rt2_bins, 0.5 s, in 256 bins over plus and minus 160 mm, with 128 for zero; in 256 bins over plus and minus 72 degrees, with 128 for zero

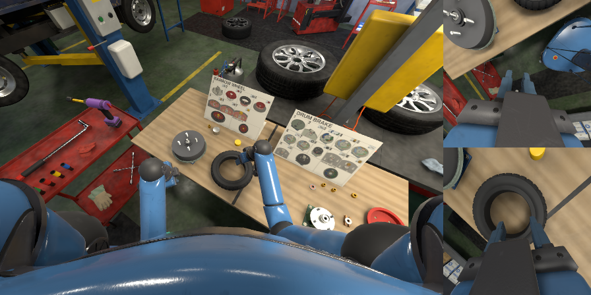R 498 -96 128, 23 24 -94, 40 -90 -14, 53. L 355 221 219, 26 -1 -97, -90 -36 -24, 23. Base. Camera 100 2 892, 53 2 -85, 3 -100 0

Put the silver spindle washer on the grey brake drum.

0 85 44 117 127 137 110 111 128 128 128 128 128 128 192 128 128 128
